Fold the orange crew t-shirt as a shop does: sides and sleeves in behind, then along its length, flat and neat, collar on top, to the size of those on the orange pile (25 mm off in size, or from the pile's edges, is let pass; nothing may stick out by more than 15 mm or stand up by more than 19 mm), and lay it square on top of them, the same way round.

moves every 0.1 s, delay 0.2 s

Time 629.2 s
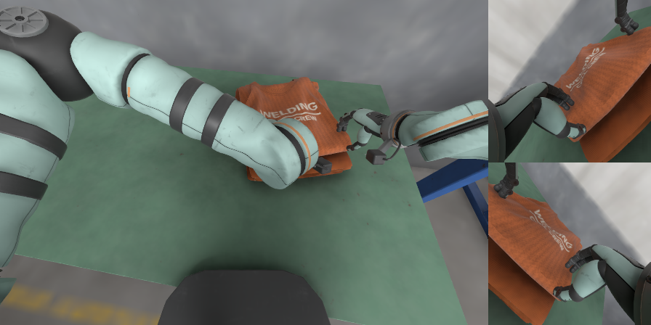C558 R561590322496598517480482596040t513513604i518566605m503565605e623518253 L513590315499598518502518402039t513486605i518435605m504435606e444530301 E500545

R499511498501500500500 L499512498
R499510499 L500511498501500500500
R499509499501500500500 L499509499
R499508499 L499507499
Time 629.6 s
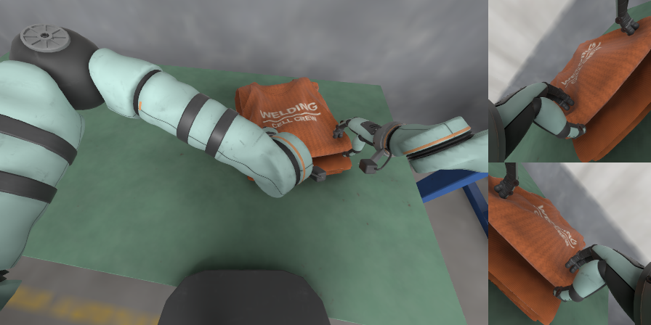C558 R561596322496598519480481596040t513513604i518566605m503565605e622520256 L513596315499598519502519402039t513486605i518435605m504435606e446534302 E500545

R499505498501500500500 L499505498501500500500
R499502499 L499503498m500500499
hold
R499499499 L499500499
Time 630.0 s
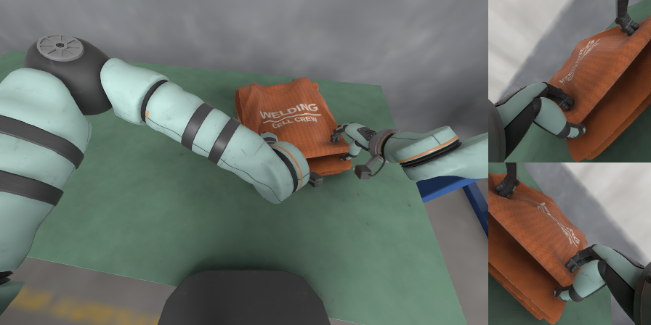C558 R561599322495598520481479596040t513513604i518566605m503565605e622521258 L513599315499598520502520402040t513486605i518434605m504434606e446536302 E500545

Lt500501500
hold
hold
Li499500500
R500499500
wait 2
Lm499501501
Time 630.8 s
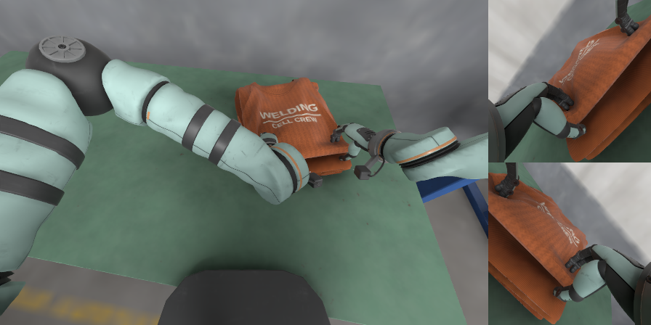C558 R562599322495598520481480596040t513513604i518566605m503565605e622521258 L513599315499598520502521402040t513487605i517434605m504434605e446536302 E500545

Rm500501499
Li501500500
hold
hold
Lt500501500
Ri501500501m500500501
Lt500501499m500500499
Lm501500499
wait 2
Ri499499499m500499500 Lt500500501
hold
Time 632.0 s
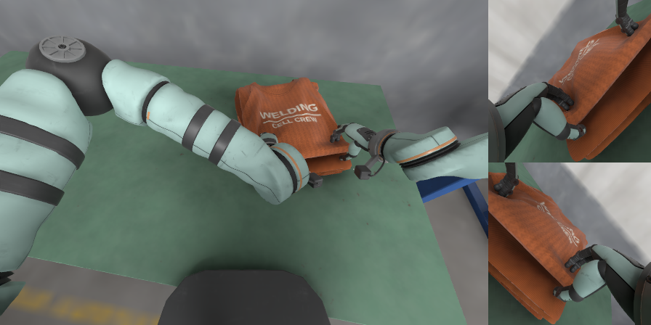C558 R562599322495598520481479596039t513513604i518565605m504565605e622521258 L513599315499598520502520402041t513488605i518434605m504434605e447536302 E500545

Rt500499500i499500499 Lt500499501
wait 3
R499499500501500500500t500501500 Lt500499500m500500501
Rt500505500i500497500m500498500 L499499500501500499500t500495499i500503500m500501500
R499499500501500500500t501511499i500494500m500497500 L499499500502500499500t500490498i500507499m500503499
R499499501502500500500i500493499m500496499 L499500501t501489498i500507499m500504499
R499499501t501514498i500491499m500494499 L499499501501499500500t500500501i500502500m500501500
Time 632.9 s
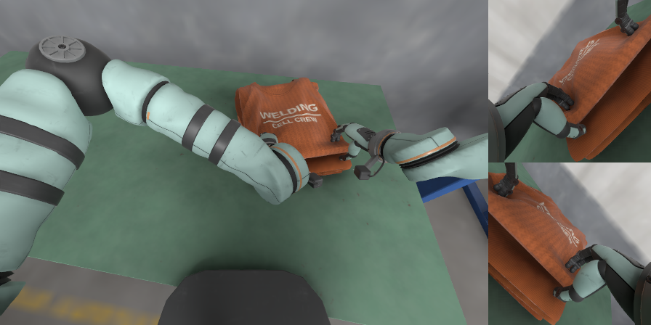C558 R562599322495598521481479596037t513515604i517564605m504565605e622522258 L513599315500598521503521402037t513485604i518435605m504435605e446536302 E500545

R499499501501500500500t500513497i500490498m500493499 L499499501501499500500t500501501i500503501m500503501
R499499500501500500500t500511497i500491498m500494499 L500499501501500500500m500503501
R498499500501500500500t500509497i500492498m500494499 L499499501502500500500t500498500i500504500m500504500
R498499501502500500500t501507498i500493499m500495499 Lt500499500i500502500m499500500
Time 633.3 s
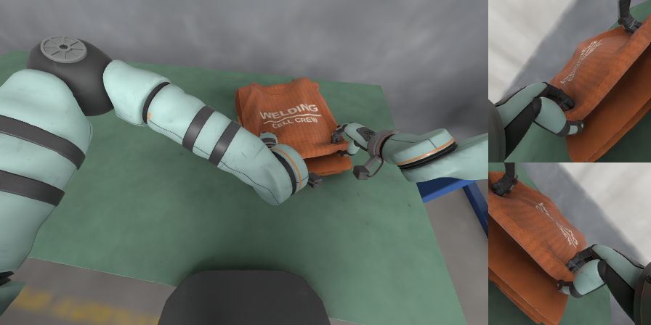C558 R562599323495597523481476595017t514528603i517557604m504559604e622522258 L513599316499597523503523403030t513481604i518440605m504438605e447536302 E500545

R499499502 L499500501501500500500t500492499i500505499m500502500
R499499501501500500500t500505499i500494499m500496500 L499499501502500500500t501486497i499509498m500504499
R499499501502500500500t500506499i500493499m500496500 L499499501502500500500t501483496i499511497m500505499
R499499501502500500500t500507498 L499499502502500500500t501486496i499510497m500505499
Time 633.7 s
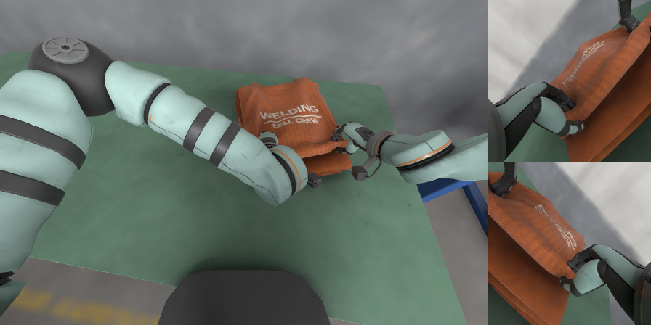C558 R561599324495597525481474595009t514532602i518553604m504555604e622523259 L513599317499597525503525403024t513478604i518443605m504440605e447536302 E500545

R499499502502500501500i500493498m500496499 L499499502502500500500i500508498m500504499
R499499502502500501500t500508498i499492498m500495499 L499499501t501493497i500507498m500504499
R499499501502500500500 L499499501502500500500
R499500501502500500500t500509497 Lt501493497i500507498
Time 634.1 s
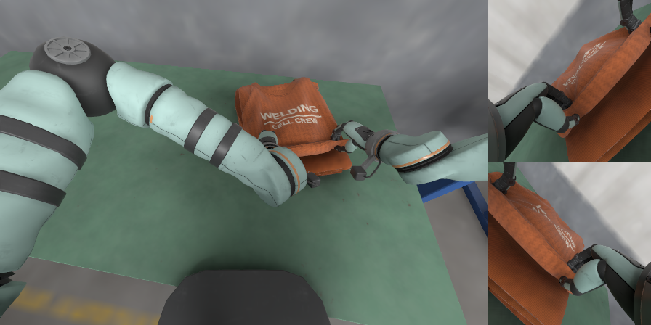C558 R561599325494596528481471594007t514532602i518551604m504553604e622523259 L513598318499596528503528404008t513468602i517449604m504445604e447536302 E500545

Rt501510497i500492497m500496499 L499500500502500500500t501492498
R500499500501500500500i500491497m500496499 Lm500503500
L499499500i500507498
Rm500495498 Lt501491497i499508498m500504499
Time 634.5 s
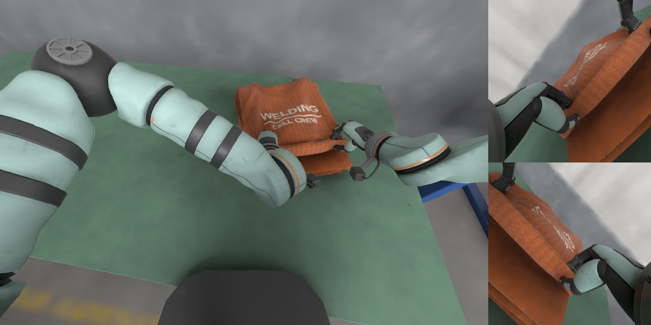C558 R561599325494595530481469593007t514532603i517551605m503551605e623524259 L513599318499595531503531405007t514468602i518450604m504446604e448536302 E500545

Rt500511496
Lm500504499
Lt500490497i500509497
hold
Lm500503499
Lt501489496m500504499
Li499509497
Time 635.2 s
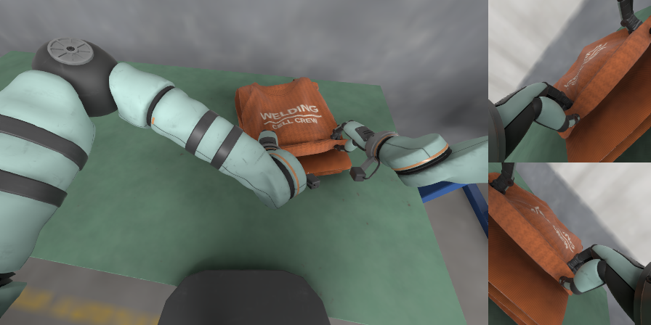C558 R561599325494595531481469593006t514532603i518551605m503551605e623524259 L513598318499595531503531405005t514468603i518451605m503449605e448536302 E500545

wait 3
Li500510497
hold
hold
L499499500t500488495m500504498
R499498500 L499498499
R500496499 L499497499
R500495499 L499496499t500488496
R499496498 L499496498
R499496497 L499496497
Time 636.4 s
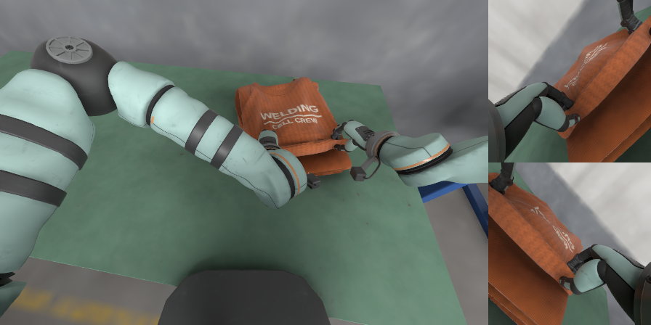C558 R561598325494595531481469593006t514532603i518551605m503551605e623524258 L513598318499595531503531405005t514468603i518451605m503449604e448535302 E500545

R499497497499500500500 L499497497499500500500i499510496m500504499
R499498497 L500498497498500500500t501487495
R500498497498500499500 L500499496
R500498496498500499500 L500499495498500500500
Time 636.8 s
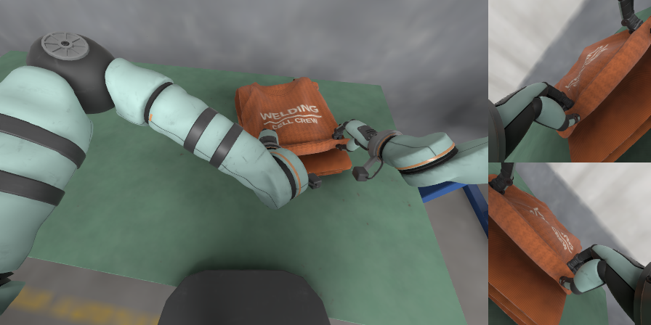C558 R561597324494595530481470593006t514532603i518551605m503551605e623523257 L513597317499595530503530405005t514467603i518451605m503449604e448535302 E500545

R500498495498500500500 L500499495m501504498
R500499495 L500499495498500500500
R500499495499500499500 L500498494
R500499494498500499500 L499498493498500500500
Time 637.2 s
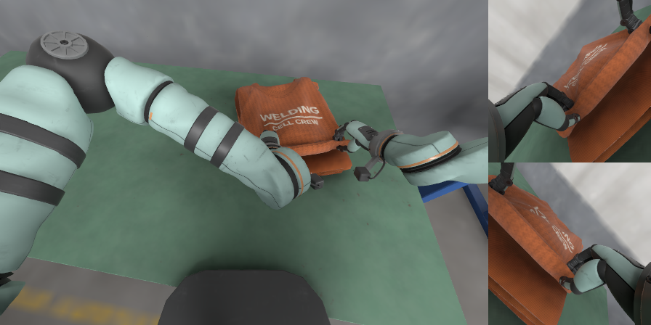C558 R561597323494596527481472594006t514532603i518551605m503551605e624523256 L514597316499596527503527404004t514467603i518451605m503449604e448534302 E500545

R500498494498500499500 L500499493
R500498495498500499500 L500499494498500500500
R500498495498500500500 L500498494498501500500
R499498494498500500500 L500498494498501500500
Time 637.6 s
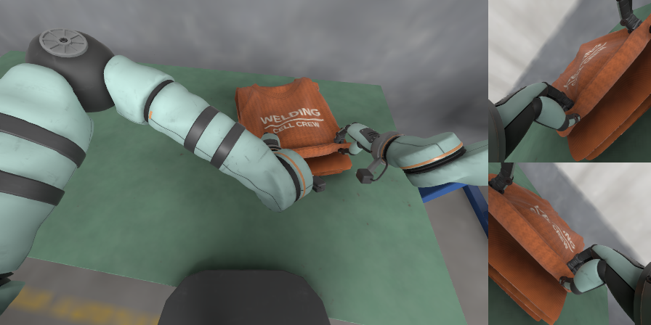C558 R562597320495597524480476595006t514532603i518551605m503551605e624522255 L514597313499597524503524403004t514467603i518451605m504450604e449534302 E500545

R500498494 L500499493498500500500m500504499
R500499495498500499500 L500499493
R500499495 L500498494498500500500
R500498496498500500500 L500498495
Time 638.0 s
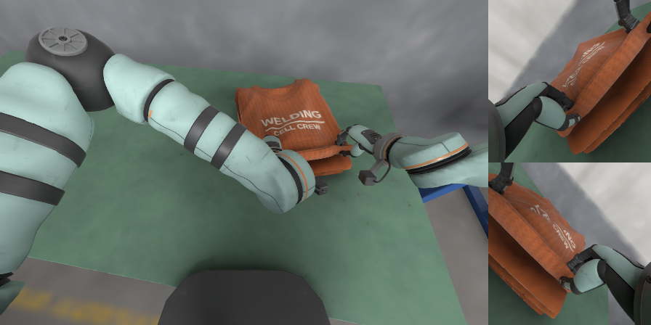C558 R562597319495597522480478595006t514532603i518551605m503551605e624522254 L514597311499598522503522402004t514467603i518451605m504449605e450533301 E500545

R499498497498500500500 L500499496498500499500
R499498497498500499500 L499499497498500499500
R499499497498500499500 L499499497498500500500
L499499498498500500500
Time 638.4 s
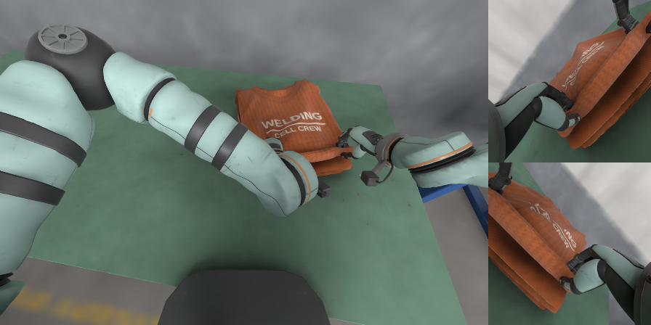C558 R562597317496598519480481596006t514532603i518551605m503551605e624521253 L515597309500598519503519402004t514468603i518451605m504450605e449533301 E500545

R500498499499500500500
L499498498
hold
R499499498
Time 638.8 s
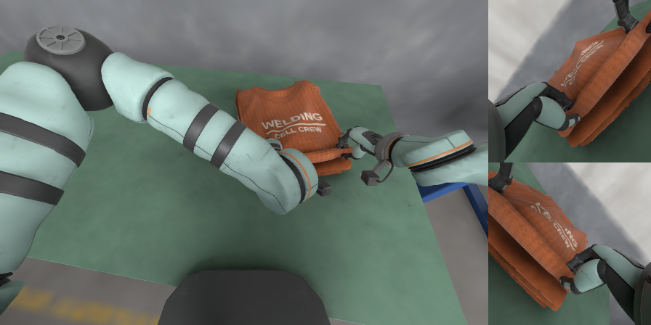C558 R562597317496598517480483596006t514532603i518551605m503551605e624521253 L515597309500599517503517402004t514468603i518451605m504450605e449533301 E500545

hold
L499499499
R499498499
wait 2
R499499498 L499499498
R499500498 L499500498
R499501497 L500501497
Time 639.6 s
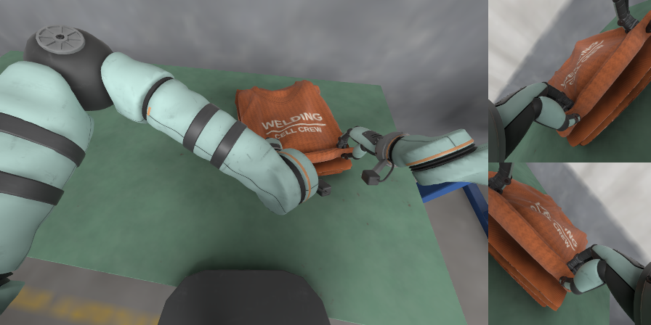C558 R562597317496598517480483596006t514532603i518551605m503551605e624521253 L515597309500598517503517402004t514468603i518451605m504450605e449533301 E500545

R500501496 L500501496
R500501496 L499501496
R500501496 L499501496
R500500496t500507498i500494498m500497499 L500501496499500500500t500491497i499507497m500503499
